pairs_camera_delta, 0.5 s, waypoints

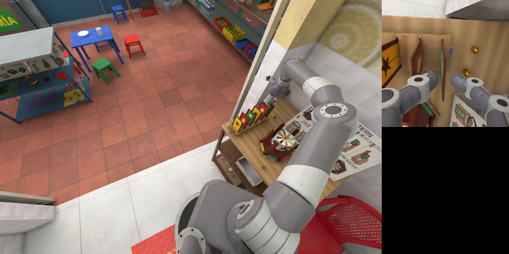R 528 -166 982, 9 48 88, 87 -47 17, 16, tips 0 -22 176, 30 125 157, 0 18 178, -30 124 157. Base. Camera 925, -1 -51 -86

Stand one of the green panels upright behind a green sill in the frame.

position x=+0 y=+3 z=+5 rotation rx=+0.0 ry=+0.0 rz=+0.0 grip=-16 thumb thumb_x=+0 thumb_y=+9 thumb_z=+0 index index_x=+0 index_y=+0 index_z=+0 middle middle_x=+0 middle_y=-10 middle_z=+0 ring ring_x=+0 ring_y=+0 ring_z=+0 | base forward=+0 left=+0 turn_left=+0.0
